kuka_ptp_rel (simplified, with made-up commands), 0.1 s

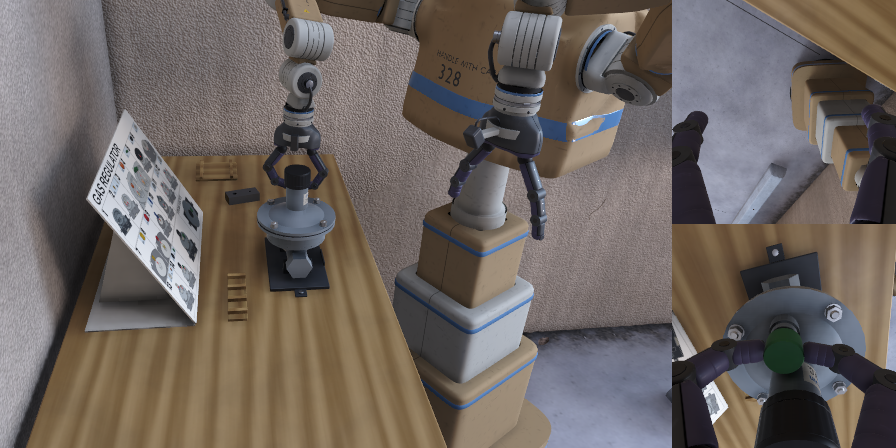R joints 104 17 -114 95 -70 10 32, 406 -177 155, 2 -1 -100, -70 71 -2, 25, tips 0 -21 129, 0 20 130. L joints 136 31 -127 100 -75 35 -120, 398 294 321, 0 0 -100, 0 -100 0, 126, tips 0 75 146, 0 -74 147. Torso joints 554. Base. Camera 1068 724 714, -57 -66 -49, -77 63 5

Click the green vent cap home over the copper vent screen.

R: PTP_REL {A1 -0.36, A2 0.03, A3 -0.13, A4 -0.02, A5 0.20, A6 -0.36, A7 -0.03}
R: GRIP(10.4)
